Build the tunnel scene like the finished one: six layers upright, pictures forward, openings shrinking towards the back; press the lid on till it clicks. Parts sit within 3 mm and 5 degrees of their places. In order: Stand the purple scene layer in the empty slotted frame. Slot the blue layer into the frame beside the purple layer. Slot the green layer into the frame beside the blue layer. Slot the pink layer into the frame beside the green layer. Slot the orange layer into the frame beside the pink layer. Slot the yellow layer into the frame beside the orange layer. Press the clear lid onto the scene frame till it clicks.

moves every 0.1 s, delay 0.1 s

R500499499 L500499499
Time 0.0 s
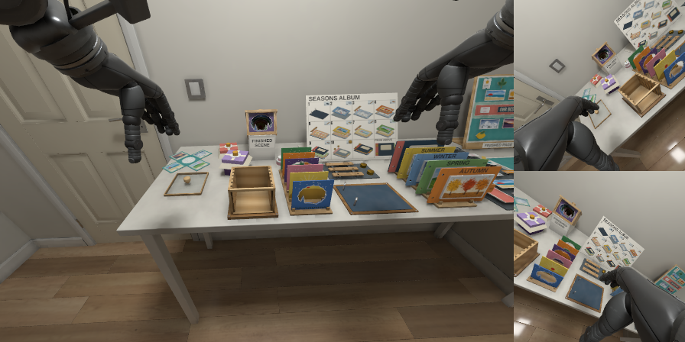C533 R572528328500600500511500599096t515488623i521606624m504606625r487607622l472604602e615522256 L453531325500600500489500401096t515512623i521394624m504394625r487393622l472396602e387521271

B502497500
B507488500
B515477500
B522466500
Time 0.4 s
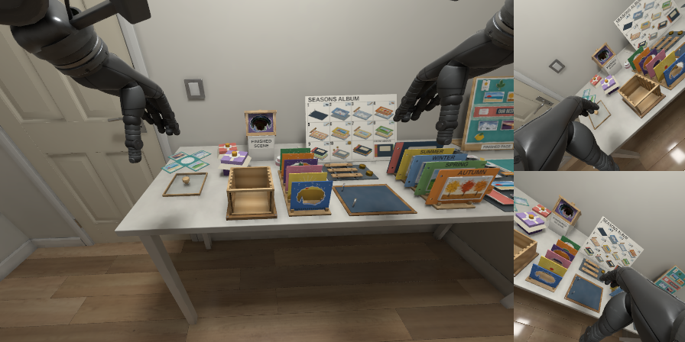C533 R572527329501600500511500599096t515488623i521606624m504606625r487607622l472604602e617522257 L454531325501600500489500401096t515512623i521394624m504394625r487393622l472396602e390521273

B527457500
B530450500
B532448500
B533448500
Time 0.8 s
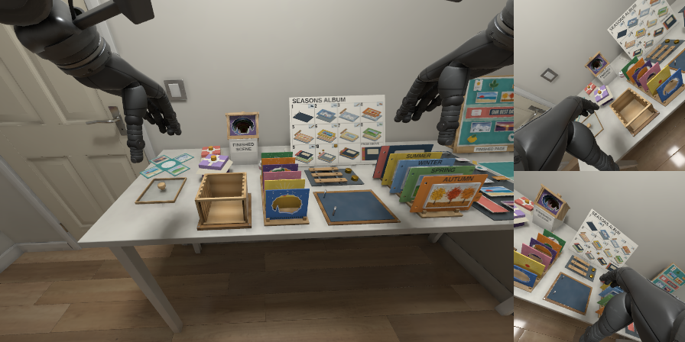C533 R572528328500600500511500599096t515488623i521606624m504606625r487607622l472604602e615522256 L454531325500600500489500401096t515512623i521394624m504394625r487393622l472396602e387520272

B531450500
R498498498 B528455499
B524462499
B518471500
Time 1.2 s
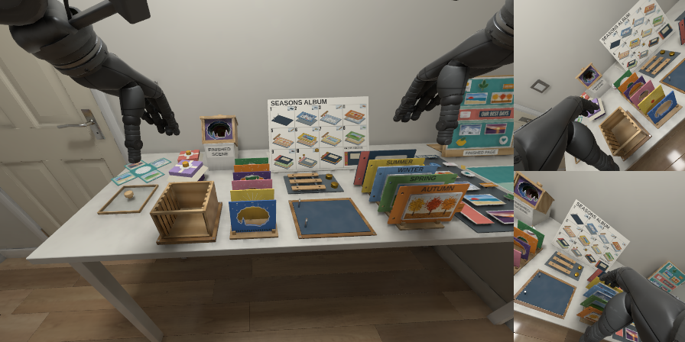C533 R572528328500600500511500599096t515488623i521606624m504606625r487607622l472604602e614522255 L453531324500600500489500401096t515512623i521394624m504394625r487393622l472396602e386521271

B510483500
hold
hold
hold
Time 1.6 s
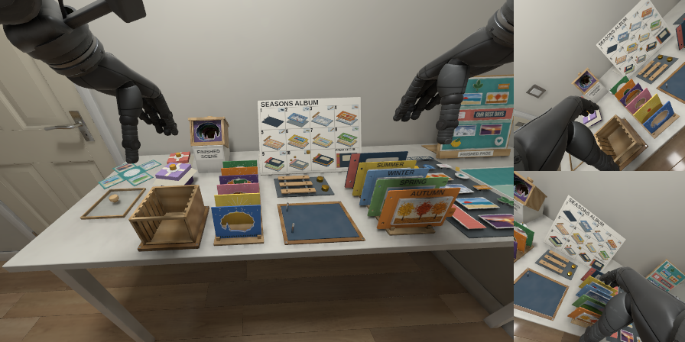C533 R571527328500600500511500599096t515488623i521606624m504606625r487607622l472604602e614522255 L453531324500600500489500401096t515512623i521394624m504394625r487393622l472396602e386521271

hold
hold
hold
hold
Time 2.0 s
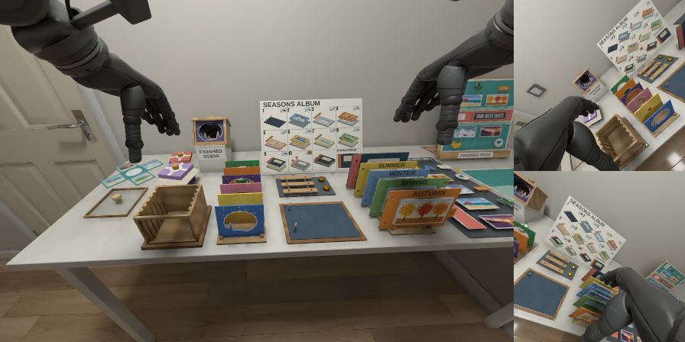C533 R572528328500600500511500599096t515488623i521606624m504606625r487607622l472604602e614522256 L453531325500600500489500401096t515512623i521394624m504394625r487393622l472396602e387521271

hold
R499498498 L499499498
R500499499
Li501500500r500513502l500503502
